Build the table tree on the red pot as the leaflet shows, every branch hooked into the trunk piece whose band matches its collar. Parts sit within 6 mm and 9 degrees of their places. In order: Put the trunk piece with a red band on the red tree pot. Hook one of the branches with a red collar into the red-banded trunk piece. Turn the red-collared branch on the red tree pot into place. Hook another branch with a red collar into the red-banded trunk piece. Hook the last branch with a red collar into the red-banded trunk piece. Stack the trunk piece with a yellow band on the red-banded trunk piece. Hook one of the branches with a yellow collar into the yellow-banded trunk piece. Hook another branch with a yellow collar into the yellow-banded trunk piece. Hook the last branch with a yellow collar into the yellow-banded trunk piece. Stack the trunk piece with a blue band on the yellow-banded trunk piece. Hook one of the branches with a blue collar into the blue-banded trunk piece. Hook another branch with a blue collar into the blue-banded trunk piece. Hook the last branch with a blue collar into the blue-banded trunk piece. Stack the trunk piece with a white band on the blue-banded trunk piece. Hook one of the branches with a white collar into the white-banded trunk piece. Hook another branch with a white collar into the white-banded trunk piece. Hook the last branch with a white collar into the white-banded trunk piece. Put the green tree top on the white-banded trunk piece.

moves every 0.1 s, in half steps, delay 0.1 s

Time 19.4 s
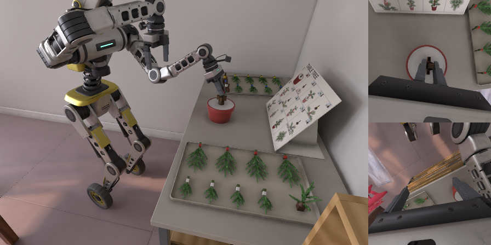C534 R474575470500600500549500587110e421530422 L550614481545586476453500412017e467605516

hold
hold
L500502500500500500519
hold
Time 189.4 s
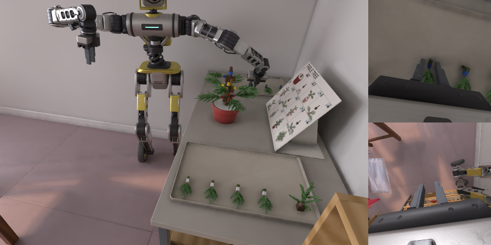C534 R389583500484599503516500599025e342541542 L614643573501583556600504492025e556560520

L500500500500500500475
hold
hold
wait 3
L498480500
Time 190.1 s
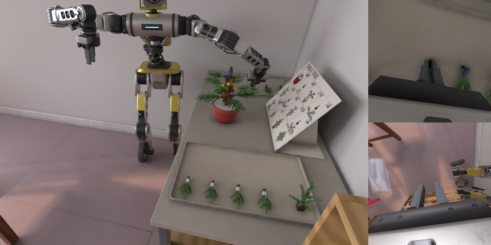C534 R389583500484599503516500599025e342541542 L614643573501583556600504492008e556560520

L498454498500498498500
Re500502500 L492424485495490495500e484442488
L484406470493478491500e474428485
L472400451488464483500
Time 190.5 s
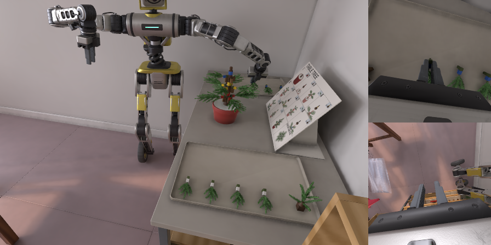C534 R389583500483599503516500599025e342541542 L613631571501584554600501497008e552549517

L463404432485452478500
L455416417483444478500
L450426410481442480500
L448436404482442482500e433460484
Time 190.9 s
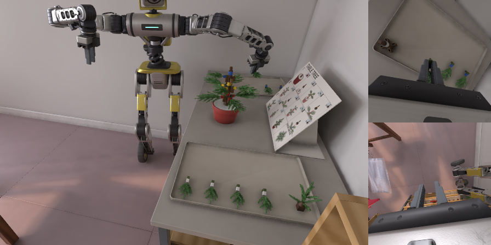C534 R389583500483599503516500599025e342541542 L604612555497590542593488533008e538537513

L445442398484440484500e436466488
L443444396484438488500
L443446396485438490500
L445446396485438490500
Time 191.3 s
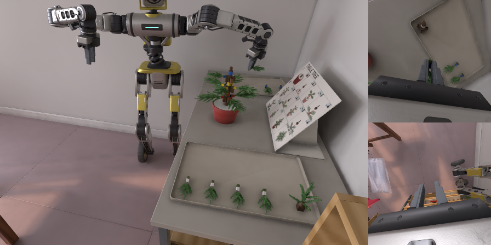C534 R389583500483599503516500599025e342541542 L591598534492596528567485572008e524531510

L445446396485438492500e446478501
L445446396485438496500
L445444396486438498500
L443446396488438500500
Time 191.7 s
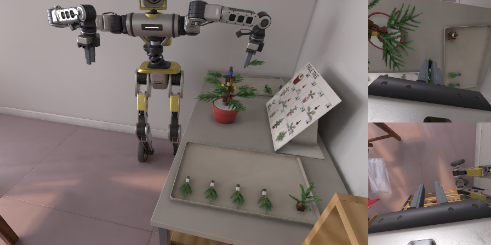C534 R389583500483599503516500599025e342541542 L579587512487598512527491596008e513528511

L443452396488438502500e464488505
L445464400490448503500e470488506
L448476410493462505500
L459502431496478502500
